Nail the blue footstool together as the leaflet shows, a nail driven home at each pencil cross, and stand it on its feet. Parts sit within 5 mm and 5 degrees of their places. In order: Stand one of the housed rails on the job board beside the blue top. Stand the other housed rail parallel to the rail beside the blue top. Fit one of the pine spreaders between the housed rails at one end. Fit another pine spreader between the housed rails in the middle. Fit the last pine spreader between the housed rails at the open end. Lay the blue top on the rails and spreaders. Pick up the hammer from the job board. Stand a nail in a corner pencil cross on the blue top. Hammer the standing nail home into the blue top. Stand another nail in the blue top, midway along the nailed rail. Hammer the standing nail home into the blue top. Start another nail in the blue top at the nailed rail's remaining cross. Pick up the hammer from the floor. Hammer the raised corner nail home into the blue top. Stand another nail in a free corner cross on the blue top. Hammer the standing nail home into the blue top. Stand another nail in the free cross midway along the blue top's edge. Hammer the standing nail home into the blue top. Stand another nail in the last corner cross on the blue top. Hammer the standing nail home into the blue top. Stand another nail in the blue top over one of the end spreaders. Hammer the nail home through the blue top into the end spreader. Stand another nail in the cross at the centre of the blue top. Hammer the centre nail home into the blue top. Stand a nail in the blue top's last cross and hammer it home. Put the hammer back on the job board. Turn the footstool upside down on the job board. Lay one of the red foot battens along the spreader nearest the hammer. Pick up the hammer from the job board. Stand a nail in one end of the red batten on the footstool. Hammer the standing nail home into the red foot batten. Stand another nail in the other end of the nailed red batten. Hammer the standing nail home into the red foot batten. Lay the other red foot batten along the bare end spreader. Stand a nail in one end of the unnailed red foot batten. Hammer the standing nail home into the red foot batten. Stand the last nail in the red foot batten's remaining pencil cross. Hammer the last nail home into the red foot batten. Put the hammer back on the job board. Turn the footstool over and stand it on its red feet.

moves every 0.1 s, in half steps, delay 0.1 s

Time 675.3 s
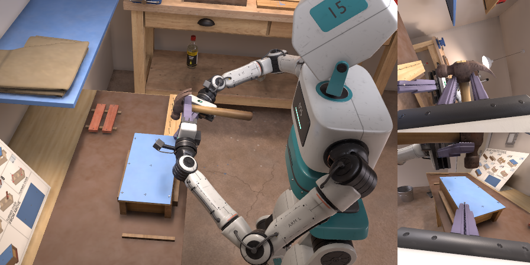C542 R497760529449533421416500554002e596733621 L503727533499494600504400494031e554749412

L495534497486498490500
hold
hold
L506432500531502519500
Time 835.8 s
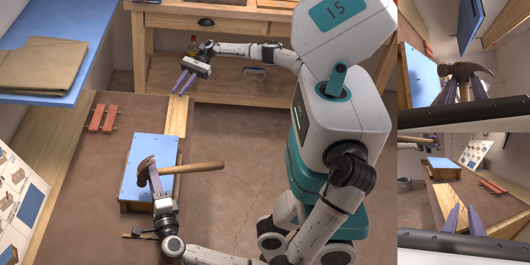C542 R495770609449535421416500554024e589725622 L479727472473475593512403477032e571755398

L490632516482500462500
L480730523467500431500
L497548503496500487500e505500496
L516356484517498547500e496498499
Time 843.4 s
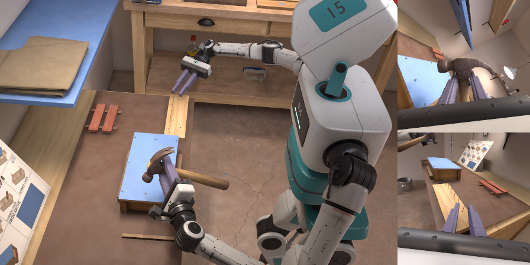C542 R495770609449535421416500554024e589725622 L492729472470500595551416516030e580751384

L544468499467502609500e526514502
L537472499469500602500
L525482498482500562500
L508492499494500521511
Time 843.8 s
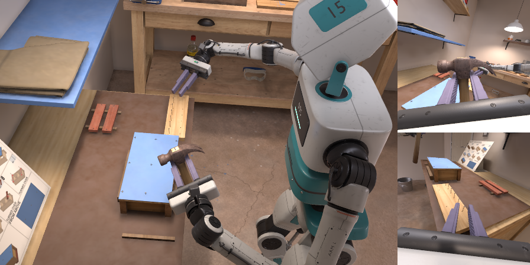C542 R495770609449535421416500554024e589725622 L500723472470500596592472528030e585754385

hold
hold
hold
L503498501500500500460
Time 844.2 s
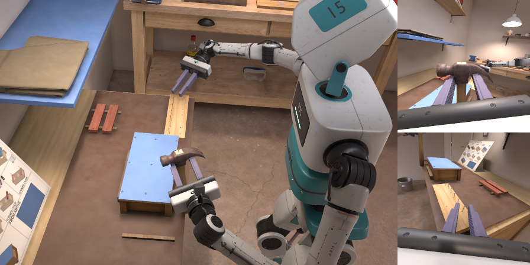C542 R495770609449535421416500554024e589725622 L500723472470500595592473529041e585754385

L500498500500500500460
L500498500500500500460
L500498500500500500462
L500498500
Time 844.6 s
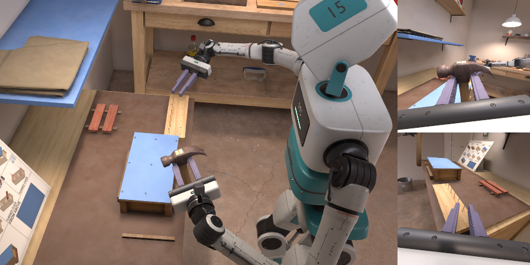C542 R495770609449535421416500554024e589725622 L500723472470500595592473529033e585754385

hold
L498498501502500493500
L484508501515500455500
L469520501527500414500
L459530503534500395500
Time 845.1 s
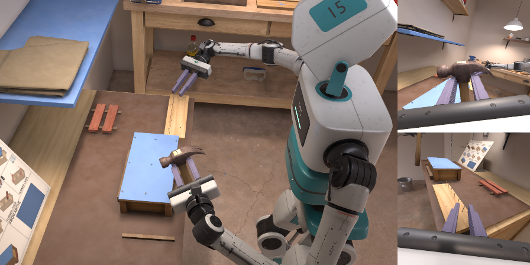C542 R495770609449535421416500554024e589725622 L497725472470500595583450526033e583752384

L450532501533500393500
L432544503533500393500e453482511
L422552504531500400500
L446536502518498438500
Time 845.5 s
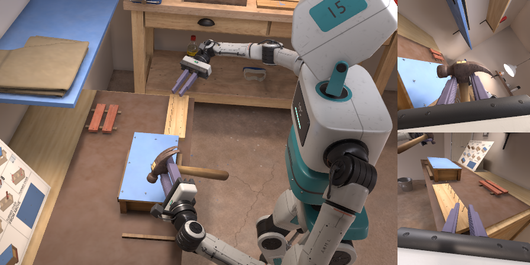C542 R495770609449535421416500554024e589725622 L484734472471500596518402505033e573749387

hold
L502496499499498498500
hold
L500498500
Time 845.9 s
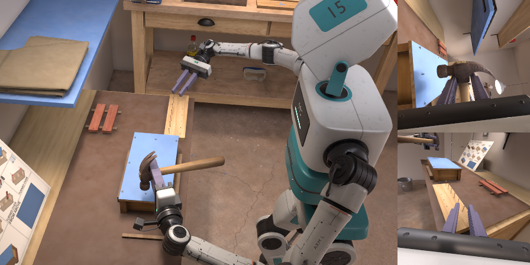C542 R495770609449535421416500554024e589725622 L480737473470500595499400500033e572749388

hold
hold
L498452501535504518500
L497414497563504534500
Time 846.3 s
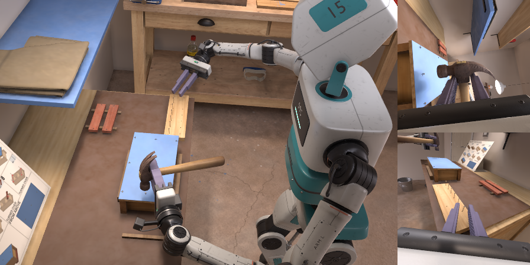C542 R495770609449535421416500554024e589725622 L480736473470497596501400497033e571752392

L498438494548502527500
L498500501515500501500
L486640517482500457500e515504489
L481732525466500431500e513500481
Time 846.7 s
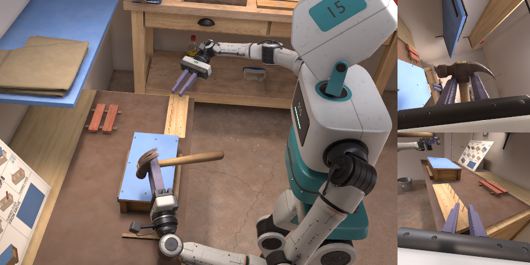C542 R495770609449535421416500554024e589725622 L479731473473470592510405472033e572757400

L497550505493500485500e507502496
L516358484519498546500e494500508
L514330483527500552500e486502517
L509438495507500517500
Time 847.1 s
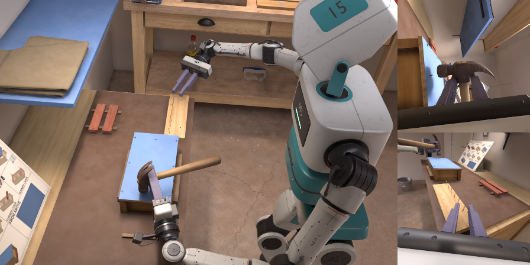C542 R494770609449535421416500554024e589725622 L478729472473468591512405471032e571757400

L490634516483500459500
L480730523467500431500e513500488
L497548503494500487500e505498494
L515358483517498547500e492498507
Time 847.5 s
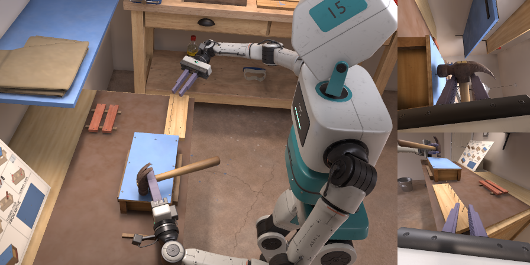C542 R495769609449535421416500554024e589725622 L477747474468484593491402480032e573757399

L513330481528500550500e486502515
L509436495507502517500
L490632516483500461500
L478730524468500432500e513502489
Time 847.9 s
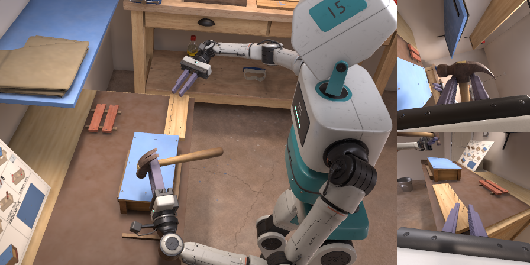C542 R495770609449535421416500554024e589725622 L479731473473471592510404473032e572757400

L497550505496500487500e505500494
L515358483517498547500
L512330479526500550500
L508436493507500517500
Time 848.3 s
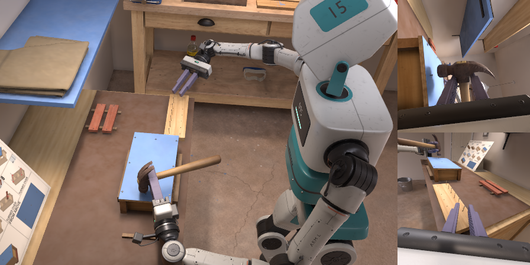C542 R494770609450535421416500554024e589725622 L478730472473469591512405471032e571757400

L492634515483500459500
L480730523467500431500e512500486
L497548503494500487500e504498492
L514358485517498547500e492498507
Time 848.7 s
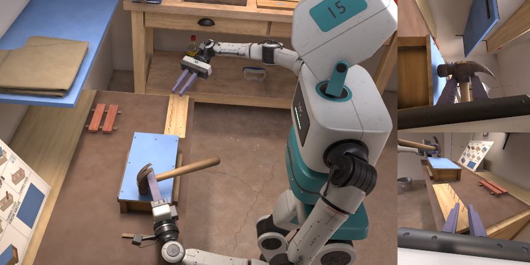C542 R495769609449535421416500554024e589725622 L477747475468484594491402480033e572757399

L513330481528500550500e486502515
L508436493507500517500
L492632513482500462500
L480730523468500432500e512500490
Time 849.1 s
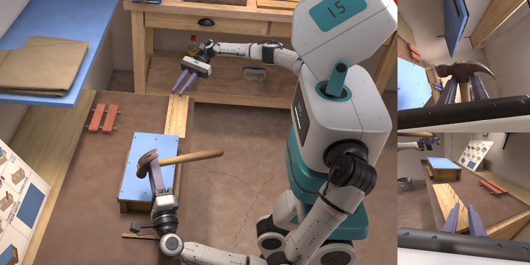C542 R495770609449535421416500554024e589725622 L479731473473471592510404473032e572757399

L495548504496500487500e503500497
L514358485519498546500e492500507
L513330481526500550500
L510436493507500517500
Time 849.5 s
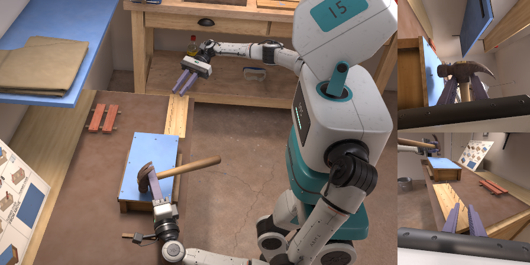C542 R494770609450535421416501554024e589725622 L478730473473469591512405471032e571757400

L492632515481500460500
L479730526467500431500
L495546504496500487500e503500497
L515358483520498548500e491498505
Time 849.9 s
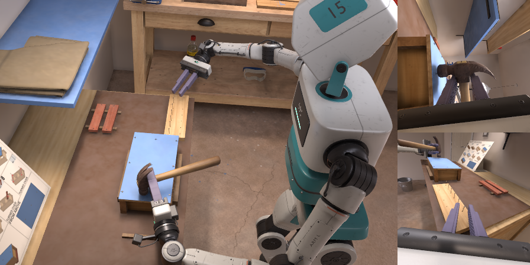C542 R495769609449535421416500554024e589725622 L477747475468484593491402480033e572757399

L512330479527500552500
L508436493507502517500
L490632516483500459500
L479732526467498431500e515502489
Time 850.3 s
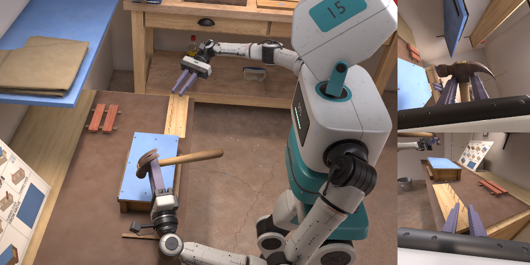C542 R495770609449535421416500554024e589725622 L479731473473471592510404472032e572757399

L497548505494500487500e505500496
L515358483517500547500e492498507
L512330479528500550500e488502514
L508436493507500517500
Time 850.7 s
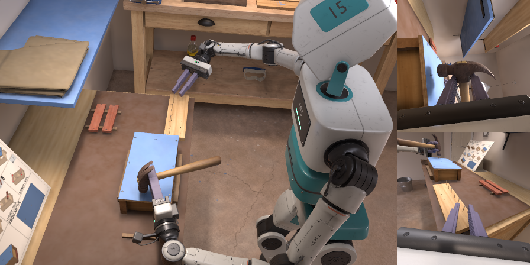C542 R494770609450535421416501554024e589725622 L478730473473469591511405471032e571757400

L492632515483500461500
L480730523468500432500e513502489
L497548503496500487500e505500494
L514366483512498544500e495494497
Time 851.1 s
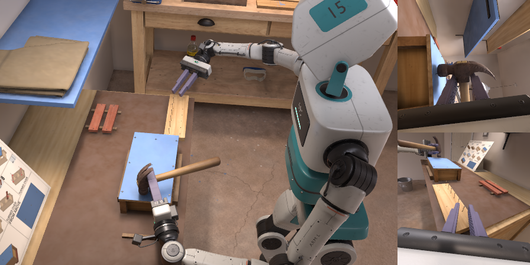C542 R495769609449535421416500554024e589725622 L477747475468484593491402480032e572757399

L512374486492502534500
L514488498449502493500
L508542498459498482500
L501516496
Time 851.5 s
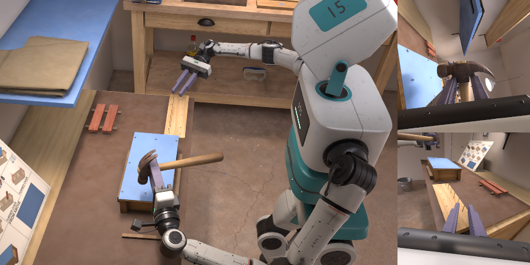C542 R495770609449535421416500554024e589725622 L480736473471497596501400498032e571749389

hold
L500496500500500500500
L500496500
hold
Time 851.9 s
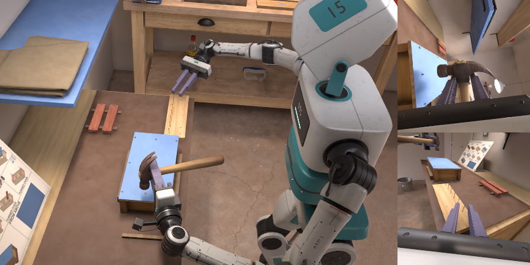C542 R495770609449535421416500554024e589725622 L480737473471500596500400500032e571748388

L503490501505500503500
L502454499528500516500
L501424496550502530500
L501444496538500521500
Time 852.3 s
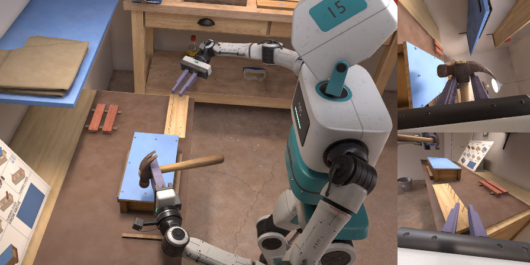C542 R495770609449535421416500554024e589725622 L480731473472484595508401486032e571754396

L499502503511500501500
L486642517480500458500e510498486
L481732525467500431500e505494484
L497550503493500485500
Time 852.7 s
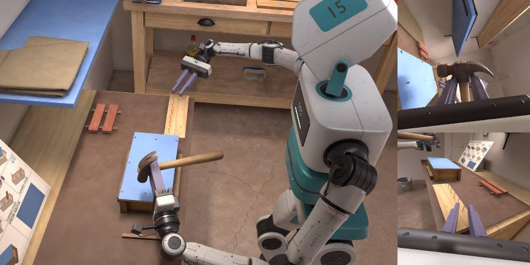C542 R495770609449535421416500554024e589725622 L478747475469487594494401485032e572755397

L516358484516498545500
L513330481526500550500
L509442495507500515500
L490634514481500460500e510498486
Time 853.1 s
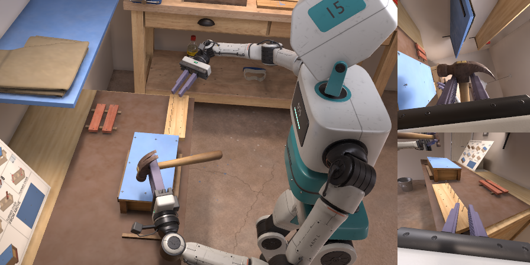C542 R495770609449535421416500554024e589725622 L480727472473473592514404476032e572756398

L480732523467500431500e506494486
L497548503496500487500e503500497
L516358484518498549500e498504507
L513330481526500550500e492504513
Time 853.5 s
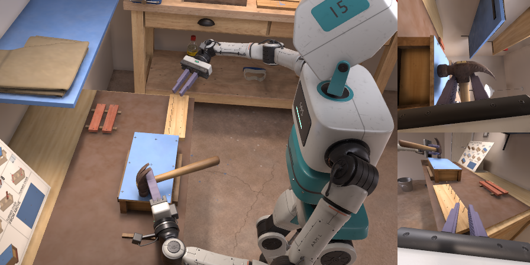C542 R495770609449535421416500554024e589725622 L479744474469484594498401483032e573756397

L508438493507502515500e494496500
L490634516483500459500e510502491
L480732523468500432500e508498491
L497548503494500487500e504502501
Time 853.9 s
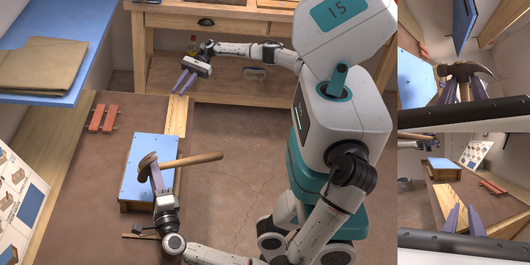C542 R495770609449535421416500554024e589725622 L478747475469488594493401485033e572755397

L515358483517498547500e498502507
L513330481526500550500e493504511
L509440495507500517500e494496502
L490634516483500459500e510502493
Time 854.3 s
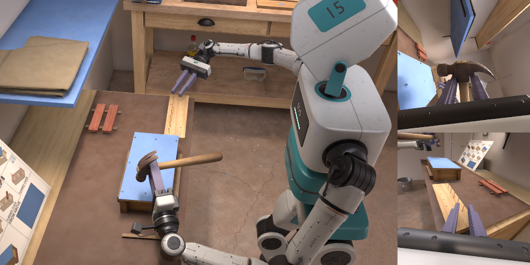C542 R495770609449535421416500554024e589725622 L480727473473473593514404476032e572756397

L480730523467500431500e508498491
L497548503494500487500e504502499
L515356483517498547500e497502505
L512330479528500550500e493504511
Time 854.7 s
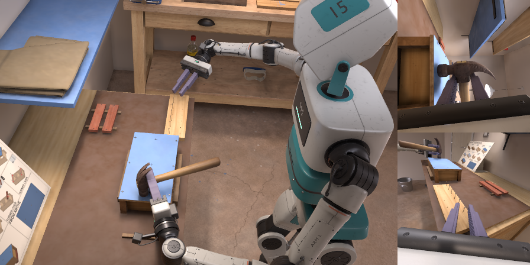C542 R495770609449535421416500554024e589725622 L479744474470485594498401484032e573756397

L508438493507500517500
L490634516483500461500
L480730523467500431500
L497548503494500487500e503500497
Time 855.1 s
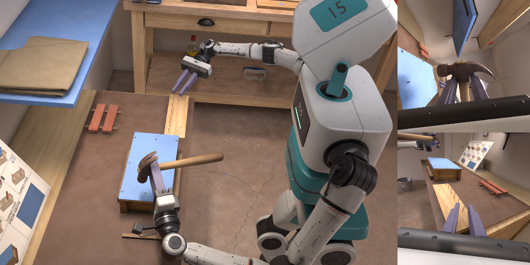C542 R495770609449535421416500554024e589725622 L478747475469487594493401485033e572756397

L515356483517498547500e496498501
L513330481526500550500e492502509
L509438495507500517500e494496502
L490634516483500459500e510500493
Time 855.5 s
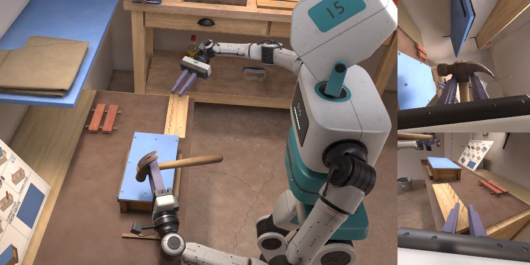C542 R495770609449535421416500554024e589725622 L480727472473473593514404476032e572756397

L480730523469500430500e506498492
L497548503496500487500e504502499
L515358483518498549500e497502505
L512330479526500550500
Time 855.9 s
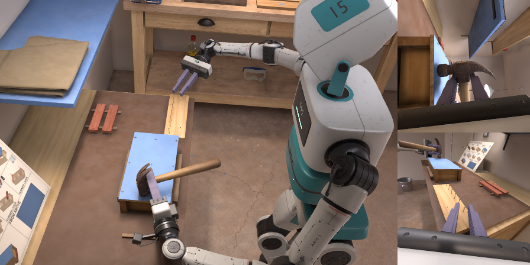C542 R495770609449535421416500554024e589725622 L479744474469484594498402483032e573756397

L509438495507500515500
L490632516481500460500
L480730523468500432500
L497548503496500487500e503500497
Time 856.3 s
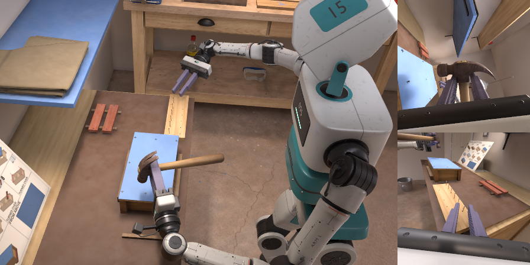C542 R495770609449535421416500554024e589725622 L478747474469488594493401485033e572756397

L516356484517498547500e496500501
L513330481526500550500e490502509
L511438494507502517500
L490634514483500461500
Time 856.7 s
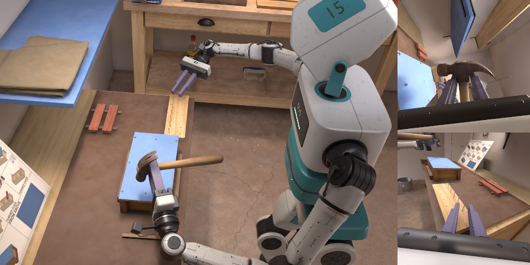C542 R495770609449535421416500554024e589725622 L480727472473473593513404476032e572755397

L478730524467500431500
L497548503494500487500e503500495
L516364484513498546500e500496494
L512370484498500534500e496476468
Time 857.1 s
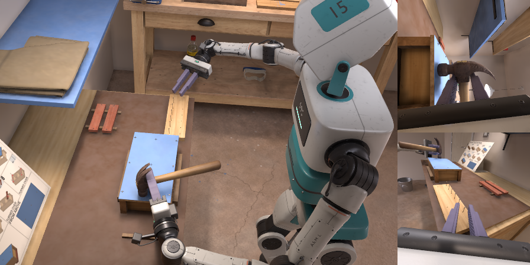C542 R495770609449535421416500554024e589725622 L479744474470485594498401484032e573756396

L511486496460500494500e492444435
L506542498467498483500e499460452
L499516496489498493500e499484484
L499500498497500499500
